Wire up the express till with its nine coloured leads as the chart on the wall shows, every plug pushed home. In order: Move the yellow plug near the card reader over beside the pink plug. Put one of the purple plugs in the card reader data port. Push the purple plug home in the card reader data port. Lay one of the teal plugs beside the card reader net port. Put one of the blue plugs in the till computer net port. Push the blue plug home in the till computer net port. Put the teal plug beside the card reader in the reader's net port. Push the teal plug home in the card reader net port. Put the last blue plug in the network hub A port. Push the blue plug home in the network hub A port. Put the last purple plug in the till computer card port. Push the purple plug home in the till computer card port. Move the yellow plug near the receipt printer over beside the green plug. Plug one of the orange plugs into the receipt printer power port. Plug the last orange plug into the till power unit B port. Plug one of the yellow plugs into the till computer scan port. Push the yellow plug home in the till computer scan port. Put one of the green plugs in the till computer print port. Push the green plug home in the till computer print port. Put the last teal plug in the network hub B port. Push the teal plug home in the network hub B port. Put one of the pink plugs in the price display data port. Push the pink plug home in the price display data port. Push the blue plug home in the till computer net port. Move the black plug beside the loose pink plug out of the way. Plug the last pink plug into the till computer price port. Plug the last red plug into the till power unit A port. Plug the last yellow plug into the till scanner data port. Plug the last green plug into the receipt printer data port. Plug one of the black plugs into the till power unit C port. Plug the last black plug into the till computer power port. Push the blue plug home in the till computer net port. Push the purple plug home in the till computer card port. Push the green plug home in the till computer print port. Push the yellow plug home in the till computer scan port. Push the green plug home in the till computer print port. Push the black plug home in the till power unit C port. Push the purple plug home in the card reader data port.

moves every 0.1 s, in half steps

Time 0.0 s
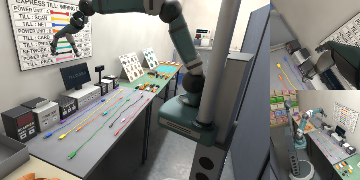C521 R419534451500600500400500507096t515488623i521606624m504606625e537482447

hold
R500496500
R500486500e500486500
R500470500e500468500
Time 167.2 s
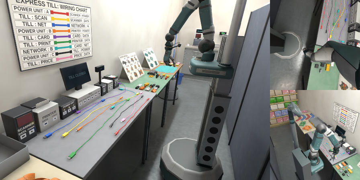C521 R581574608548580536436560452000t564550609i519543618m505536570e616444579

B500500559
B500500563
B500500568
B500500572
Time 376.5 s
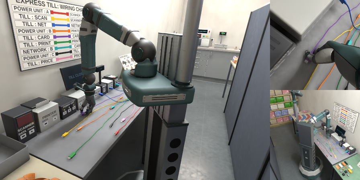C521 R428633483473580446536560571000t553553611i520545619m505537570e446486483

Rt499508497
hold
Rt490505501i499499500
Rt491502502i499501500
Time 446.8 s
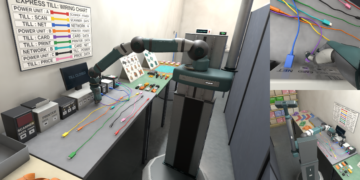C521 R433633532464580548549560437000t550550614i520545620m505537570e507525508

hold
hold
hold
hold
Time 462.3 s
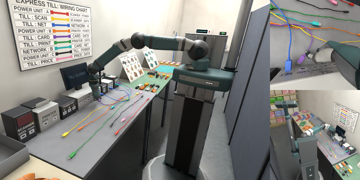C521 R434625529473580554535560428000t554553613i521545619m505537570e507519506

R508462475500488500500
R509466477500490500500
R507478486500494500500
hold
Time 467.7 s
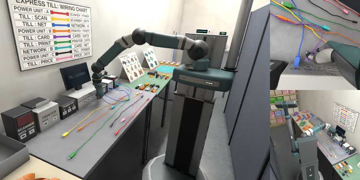C521 R436625535461579547549561438000t551552613i521547621m505537570e508512509

R505494495500466498500
R501494496500468498500
R500496498500470498500
R498496500500472498500
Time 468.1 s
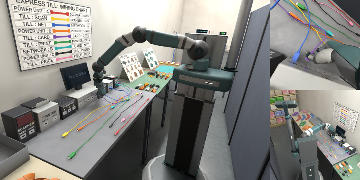C521 R436624533452580538562561450000t551552613i521547621m505537570e509510509

R498496500500474498500
R500498498500484500500
hold
R500500500
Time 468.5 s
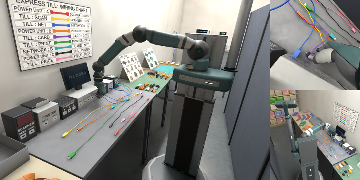C521 R436624533448580530569560460000t551552613i521547621m505537570e509509509

hold
hold
R497498503
R493498504
R493500504
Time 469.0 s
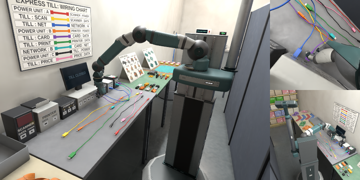C521 R435623534448580530569560460000t551552613i521547621m505537570e509510510

R495500503
R497500503
R494500501
hold
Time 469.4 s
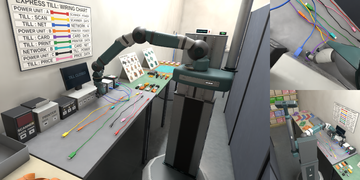C521 R434623534448580530569560460000t551554612i521547620m505537570e509511510

R496500501
R496500501
hold
R497502503
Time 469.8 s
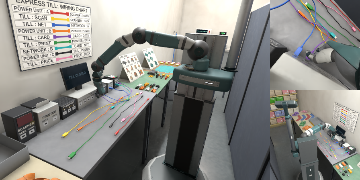C521 R434624534448580530569560460000t551554612i521547620m505537570e508512510

R497500505
R497500505
R495500503
hold
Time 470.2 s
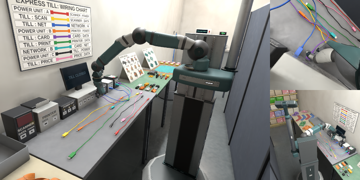C521 R434624534448580530569560460000t551555612i521547621m505537570e508512510

R494500501
hold
hold
R496502499
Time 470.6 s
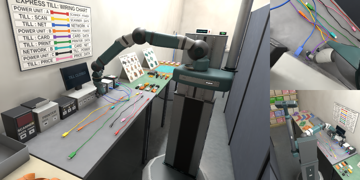C521 R434624534448580530569560460000t551555611i521547621m505537570e508512510

hold
R494502500
hold
R499500504
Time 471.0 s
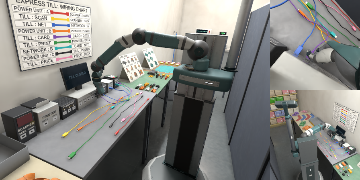C521 R433624534448580530569560460000t551557610i521546620m505537570e508513510

R500502508
hold
hold
R496502501
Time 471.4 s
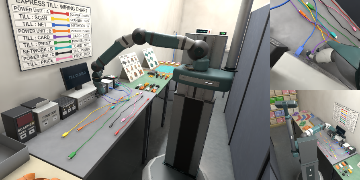C521 R433624535448580530569560460000t551556611i521546620m505537570e508513510

R495502497
R495502497
hold
R497500505
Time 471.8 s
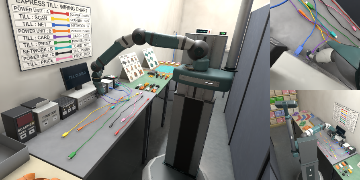C521 R433624534448580530569560460000t551557610i521546620m505537570e508513510

R498500509
hold
hold
R500502498i499499499
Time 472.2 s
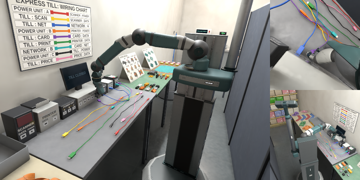C521 R432624535448580530569560460000t547556612i521546620m505537570e508514510

hold
hold
hold
hold
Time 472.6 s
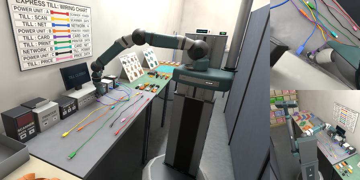C521 R432624535448580530569560460000t546556612i520545619m505537570e508514510

R511494493
R520490489500502500500
R519490485500512500500
R513492484500522500500
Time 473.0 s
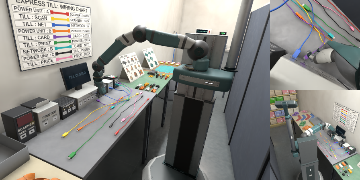C521 R436622533449580533567560456000t546556612i520545619m505537570e509509509

R506492482500532500500
R505492478500538498500
R504492476500542498500
R502492477500542500500
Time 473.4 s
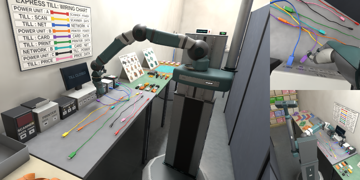C521 R437621529460580544554560441000t546556612i520545619m505537570e509507507

R503492481500538500500
R504494483500530500500
R502496491500518500500
hold
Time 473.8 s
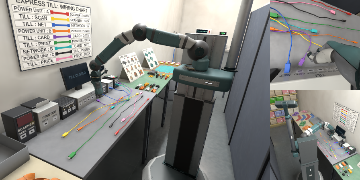C521 R438620526470580552540560431000t546556612i520545619m505537570e508507504

hold
R500500500
Rt496498503
Rt509483506
Rt509483506
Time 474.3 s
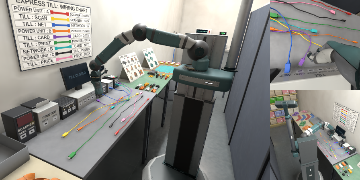C521 R438620526470580552540560431000t546553615i520545619m505537570e508507504

Rt510485504
Rt506493501
hold
hold
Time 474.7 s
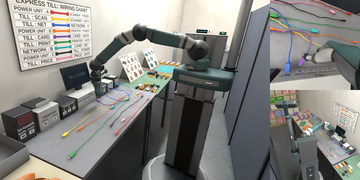C521 R438620526470580552540560431000t557538618i520545619m505537570e508507504

hold
hold
hold
Rt498496501
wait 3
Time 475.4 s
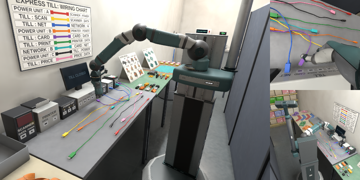C521 R438620526470580552540560431000t555534619i520545619m505537570e508507504

hold
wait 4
R502522508500486500500
R504544516500472500500
R502552518500472500500
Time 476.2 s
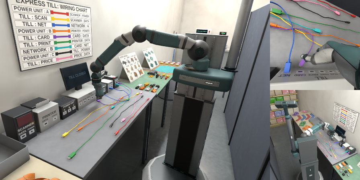C521 R438624527465580549547560435000t555534619i520545619m505537570e508510506

R501544512500478502500
R501536506
R502528501500496500500
R501518506
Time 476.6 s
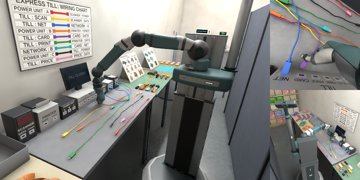C521 R438632529460580545553560440000t555534619i520545619m505537570e507516507

R502508510
R501502506
Ri500501501
Ri500502502
hold
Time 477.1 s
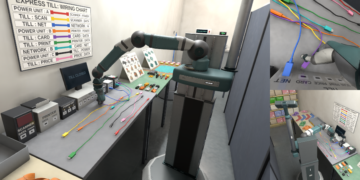C521 R438633530460580545553560440000t555534619i520544619m505537570e507517508

Ri501503502
hold
Ri501504502
Ri501505502
R500502502i500506502
Ri500505501
Ri499505501
Rt487499503
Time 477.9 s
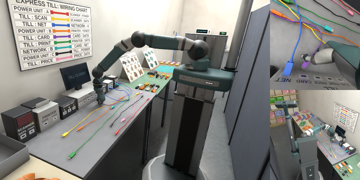C521 R438633530460580545553560440000t555534619i520546619m505537570e507517508

R500502500
Rt488499503i500504502
Rt489500502i501501502
Rt486501502i501499501
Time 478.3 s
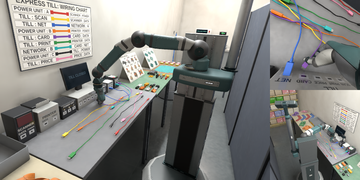C521 R438633530460580545553560440000t543533623i520546619m505537570e507517508

Rt486502502i501497500
Rt486502502
Rt486504501
Rt486505501i500501500
Rt486506500i500503500
Rt486507500i500504501
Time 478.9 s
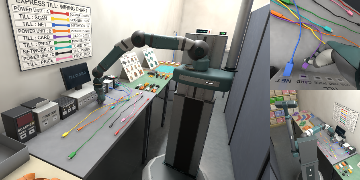C521 R439633530461580545552560440000t540532623i521544619m505537570e507516508

Rt487508499i500505501
Ri499506502
hold
hold
Rt499499501i501498500
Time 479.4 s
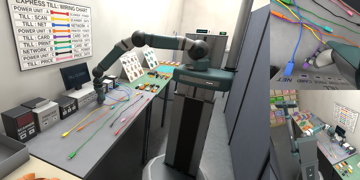C521 R439633531460580545552560440000t538534623i520546619m505537570e507516508

Rt501498501i500495499
Rt501498501i500495499
Rt501500501i500495499
Rt501502500i500498500
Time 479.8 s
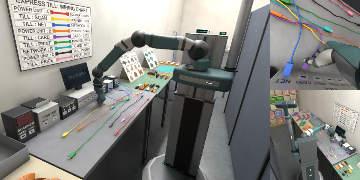C521 R439633530461580545553560440000t541531624i520543619m505537570e507516507

Rt501504500i501501501
Rt501505499i500503502
Rt501505498i500506502
hold
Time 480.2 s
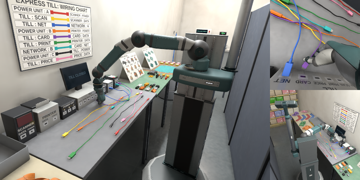C521 R439633530460580545553560440000t544533623i521544620m505537570e507516507

Rt502500499i500501500
Rt501498499i500500499
Rt501496500
Rt501498500
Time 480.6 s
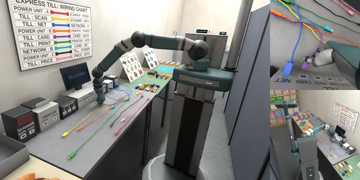C521 R438633530460580545553560440000t545533622i520544619m505537570e507517508

Rt512500497i500502501
R500492500t512502496i501502502
R501480498i501503503
R500472494i500501502
